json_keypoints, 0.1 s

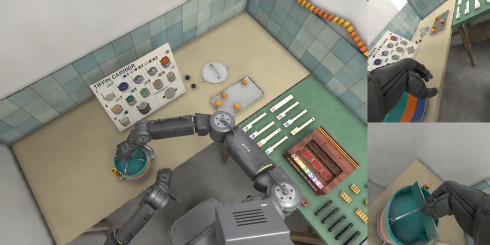R 533 127 979, 1 4 -100, 12 99 4, 0, tips 12 29 104, 15 45 106, 5 37 56, -9 35 50, -17 31 46. L 363 32 931, 0 0 -100, -70 71 0, 24, tips 13 -21 104, 17 -57 105, 4 -58 105, -10 -58 102, -23 -60 92. Base. Camera 185 76 2026, 31 -21 -93, -57 -82 0
{"right": {"points": [531.8, 122.7, 1099.0, 531.8, 117.2, 978.7, 534.3, 137.0, 979.4], "thumb": [12.3, 28.6, 104.3], "index": [14.7, 45.5, 105.8], "middle": [5.3, 36.6, 55.6], "ring": [-8.6, 34.6, 49.5], "little": [-16.9, 31.2, 46.5]}, "left": {"points": [363.0, 32.3, 1050.7, 347.8, 47.8, 930.6, 378.8, 16.2, 930.7], "thumb": [13.2, -20.7, 104.1], "index": [17.4, -57.4, 105.4], "middle": [3.7, -57.5, 105.2], "ring": [-10.3, -58.3, 102.1], "little": [-22.7, -59.8, 91.8]}, "base": [0.0, 0.0, 0.000]}

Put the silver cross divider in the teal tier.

{"right": {"points": [532.0, 122.7, 1090.0, 532.2, 117.4, 969.7, 534.6, 137.3, 970.5], "thumb": [13.5, 36.7, 101.9], "index": [15.6, 36.7, 102.7], "middle": [5.3, 36.6, 55.5], "ring": [-8.8, 34.8, 49.1], "little": [-16.3, 31.2, 46.7]}, "left": {"points": [363.1, 32.3, 1050.6, 347.8, 48.0, 930.6, 378.9, 16.4, 930.7], "thumb": [13.1, -20.8, 104.1], "middle": [3.7, -57.6, 105.2], "ring": [-10.4, -58.2, 102.3], "little": [-22.8, -59.2, 91.9]}, "base": [-0.1, 0.0, 0.000]}
